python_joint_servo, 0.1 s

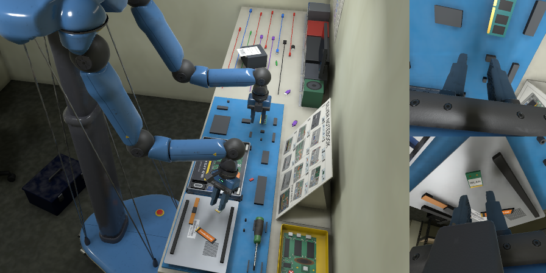R joints -5 12 86 -19 -109 -61, 467 -251 72, -18 -33 -93, 88 -47 0, 26. L joints 3 19 77 0 -96 -94, 555 242 69, 0 0 -100, 100 0 0, 32. Torso joints 810. Base. Camera 624 -1194 1259, -16 73 -67, 98 20 -1
right.servo_j([-0.088, 0.201, 1.497, -0.335, -1.898, -1.067])
right.gripper.move(0.026)
left.servo_j([0.058, 0.340, 1.342, 0.004, -1.681, -1.633])
left.gripper.move(0.032)
torso.move(0.810)
base.move(0.000, 0.000, 0.000)

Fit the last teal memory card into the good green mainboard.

left.servo_j([0.148, 0.399, 1.244, -0.001, -1.641, -1.723])
